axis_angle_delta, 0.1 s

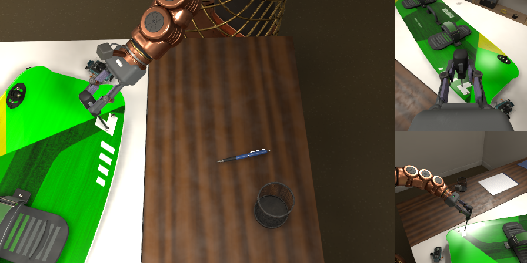R 745 303 217, 85 -18 -50, -15 -98 10, 27. Camera 953 839 1082, -32 -33 -89, -70 72 -1

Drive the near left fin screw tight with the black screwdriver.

position: 0.1 -0.1 0.1; rotation: 0.15 0.07 0.99 10.7; gripper: 0.1
